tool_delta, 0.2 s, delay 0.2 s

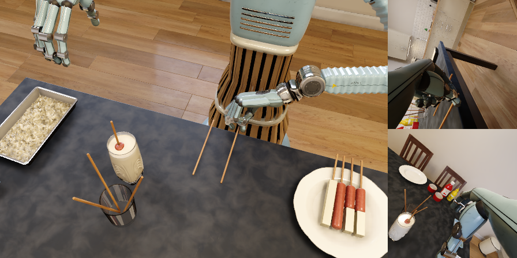R -235 430 554, 0 100 0, -32 0 -95, 108, tips 16 23 126, 25 155 127, 7 155 127, -11 156 122, -28 156 103. L 134 792 601, -16 87 -47, 95 0 -31, 0, tips 17 -72 127, 17 -103 128, 7 -70 82, -9 -63 71, -21 -61 62. Camera 804, 0 80 60, 100 0 0

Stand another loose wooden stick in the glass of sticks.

L501499502500500500500t498502501i501507500m500501499r500500500l501500500
